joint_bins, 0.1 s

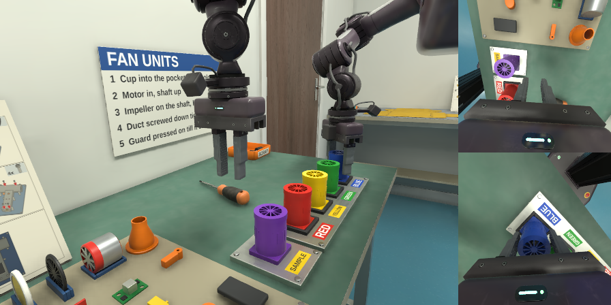R joints 73 32 -110 121 -72 -27 129, 284 -94 50, 0 0 -100, -74 67 0, 61. L joints 107 66 -126 122 -69 -5 53, 370 281 135, 0 0 -100, 100 0 0, 26. Torso joints 796. Base. Camera 115 636 281, 57 -78 -25, -81 -58 -4

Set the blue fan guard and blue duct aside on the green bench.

124 129 133 127 125 127 165 106 128 128 128 128 128 128 128 60 128 128 128 128
